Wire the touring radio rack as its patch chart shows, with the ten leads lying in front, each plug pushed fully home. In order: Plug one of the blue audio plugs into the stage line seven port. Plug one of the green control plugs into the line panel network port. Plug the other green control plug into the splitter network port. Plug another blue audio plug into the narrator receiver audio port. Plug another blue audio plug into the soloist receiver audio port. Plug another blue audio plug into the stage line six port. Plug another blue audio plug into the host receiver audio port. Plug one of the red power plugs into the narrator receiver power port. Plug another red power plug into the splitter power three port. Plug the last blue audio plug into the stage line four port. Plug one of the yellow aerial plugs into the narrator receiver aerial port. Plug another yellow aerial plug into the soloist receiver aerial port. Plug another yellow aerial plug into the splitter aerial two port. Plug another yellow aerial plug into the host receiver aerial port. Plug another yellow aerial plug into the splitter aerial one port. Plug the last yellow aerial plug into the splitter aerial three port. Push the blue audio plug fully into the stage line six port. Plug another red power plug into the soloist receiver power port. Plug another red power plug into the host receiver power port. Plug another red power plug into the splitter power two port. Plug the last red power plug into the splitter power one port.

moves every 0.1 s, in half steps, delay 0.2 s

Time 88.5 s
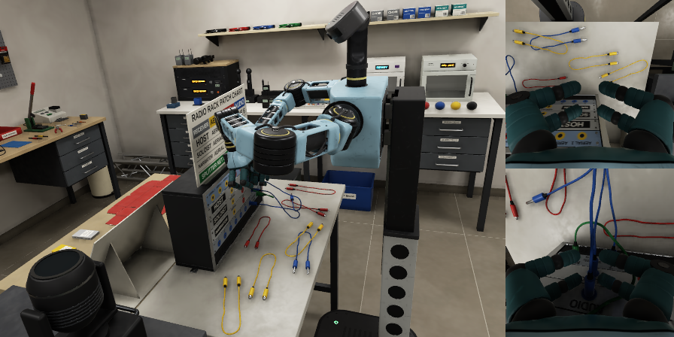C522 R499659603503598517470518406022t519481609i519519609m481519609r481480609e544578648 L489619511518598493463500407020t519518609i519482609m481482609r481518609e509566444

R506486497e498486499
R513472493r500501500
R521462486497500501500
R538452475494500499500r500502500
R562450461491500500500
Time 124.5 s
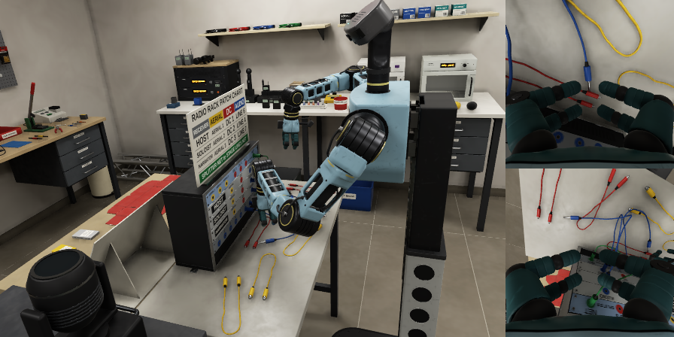C522 R532627623490599501502501400021t519482609i519519609m481518609r481482609e611568645 L502677551501600499512499401020t519518609i519482609m481482609r481518609e524629478

R519472549 L501502503
R512482529
R507488517
R504492509
hold
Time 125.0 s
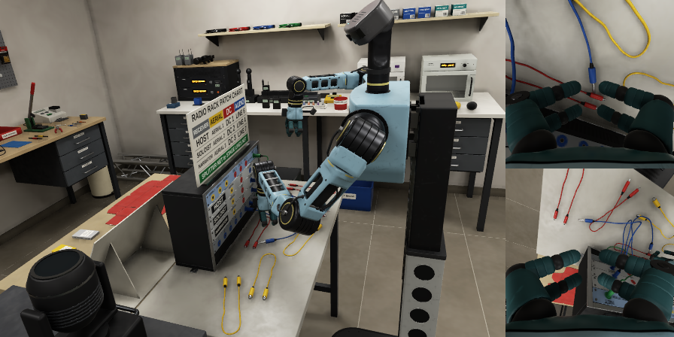C522 R536621634489599499505499400021t519482609i519519609m481518609r481482609e618570644 L502678552500600500511500401020t519518609i519482609m481482609r481518609e524629479

hold
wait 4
R501498494 L500500496
L498500495
R501498494
hold
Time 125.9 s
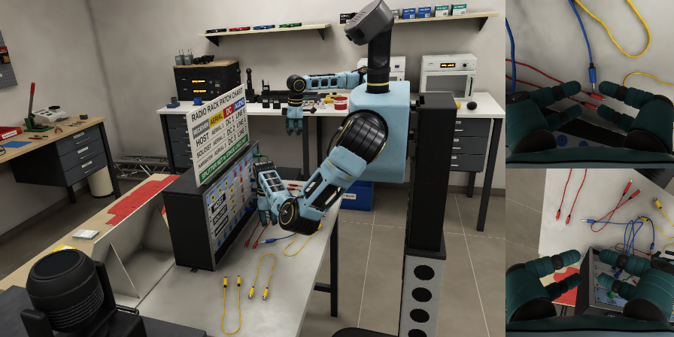C522 R536620635490599499505500400021t519482609i519519609m481518609r481482609e618570644 L502678552500600500511500401020t519518609i519482609m481482609r481518609e524629479

hold
L511518497500496500500e514510503
L522538498500492500500e534520505
L535566499500486500500e559532509
L542582498499484502500e573534512
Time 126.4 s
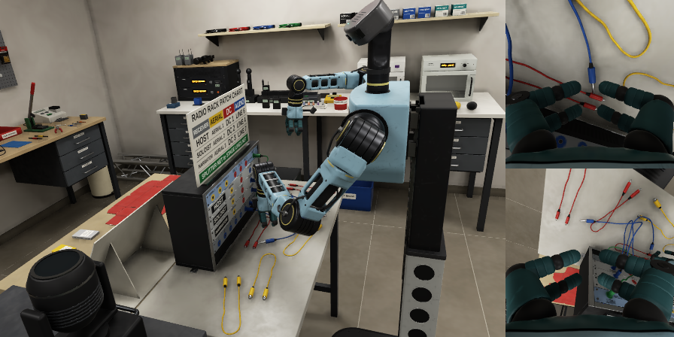C522 R536621635490599499505500400021t519482609i519519609m481518609r481482609e618570644 L503680552500600500513500401020t519518609i519482609m481482609r481518609e526630479

L537580499502486501500e562528511
L526566498e541516509
L513544498502496501500
L504528497
L502516496
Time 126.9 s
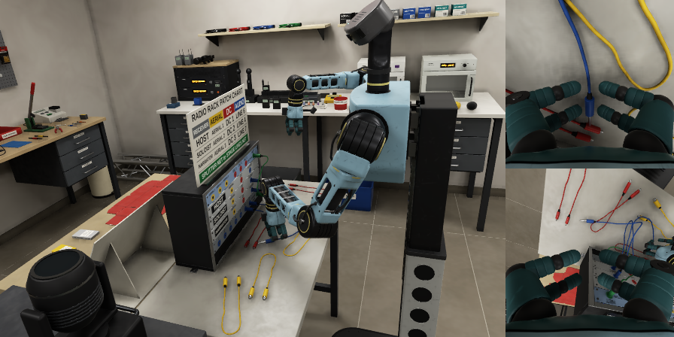C522 R536620635490599499505500400021t519482609i519519609m481518609r481482609e618570644 L509695552500600500521500402020t519518609i519482609m481482609r481518609e537635481

L501510498
R502498496 L501506498
L501506498
hold
hold
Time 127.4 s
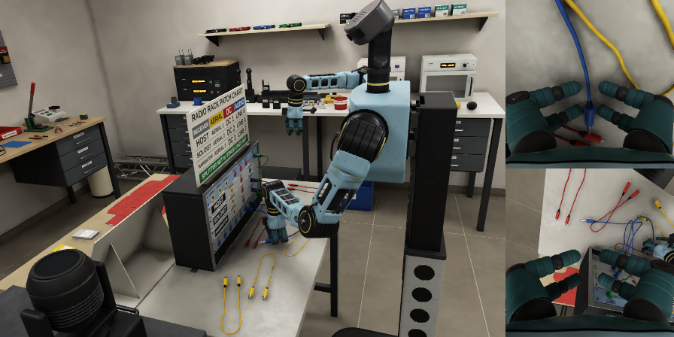C522 R536620634490599499505500400021t519482609i519519609m481518609r481482609e618570644 L509698552500600500522500402019t519518609i519482609m481482609r481518609e538635481

L502506496
hold
Lm500499501
Lt500501501i500499501r500501501
Lt500496501i500504501m500504501r500496501
hold
Lt500495500i500505500m500505500r500495500
Lt500495500i500505500m500505500r500495500
Lt500495500i500505500m500499500r500501500
